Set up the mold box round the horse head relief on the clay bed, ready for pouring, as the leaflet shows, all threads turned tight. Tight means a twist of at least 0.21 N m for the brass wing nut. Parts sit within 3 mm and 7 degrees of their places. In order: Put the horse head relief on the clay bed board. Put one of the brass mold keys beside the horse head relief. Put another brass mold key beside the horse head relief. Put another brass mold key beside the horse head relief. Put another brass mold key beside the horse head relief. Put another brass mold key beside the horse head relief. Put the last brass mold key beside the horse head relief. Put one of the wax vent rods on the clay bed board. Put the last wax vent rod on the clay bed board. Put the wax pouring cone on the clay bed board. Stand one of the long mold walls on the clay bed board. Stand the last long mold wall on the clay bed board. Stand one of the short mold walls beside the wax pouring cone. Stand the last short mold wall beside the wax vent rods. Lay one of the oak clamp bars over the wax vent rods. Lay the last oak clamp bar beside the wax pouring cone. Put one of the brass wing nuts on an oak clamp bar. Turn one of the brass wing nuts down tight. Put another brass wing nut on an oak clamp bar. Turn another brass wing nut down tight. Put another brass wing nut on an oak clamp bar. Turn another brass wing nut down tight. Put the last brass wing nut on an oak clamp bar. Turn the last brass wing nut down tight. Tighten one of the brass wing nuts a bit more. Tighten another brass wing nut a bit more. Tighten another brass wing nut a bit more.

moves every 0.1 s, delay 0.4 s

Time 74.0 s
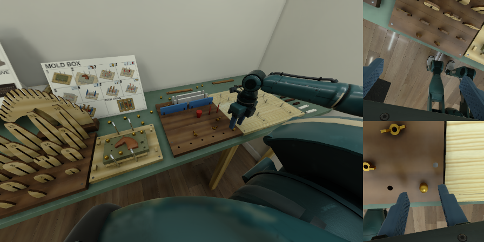C543 R561600350499600499586501551042e615538297 L377536274500600500586500552110e389488200 E469543

hold
hold
R500500500500500500464
hold
hold
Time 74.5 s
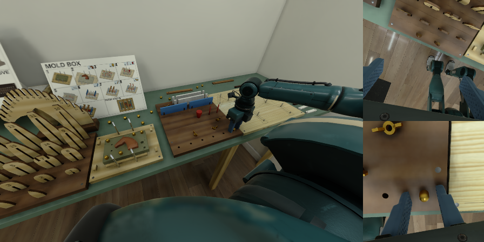C543 R561606350499600499586501551036e615538298 L377536274500600500586500552110e389488200 E469543

hold
hold
hold
hold
hold
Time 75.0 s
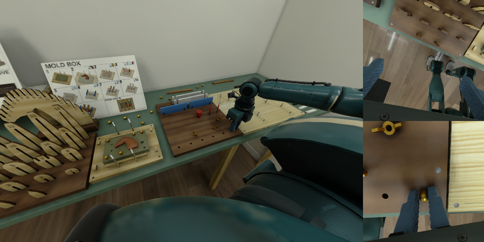C543 R561606350499600499586501551013e615538298 L377536274500600500586500552110e389488200 E469543

R500493500e501503500
R498486500e500503500
R490477497e498501503
R477472494e495499510
R460480489
R446493485
R439500484
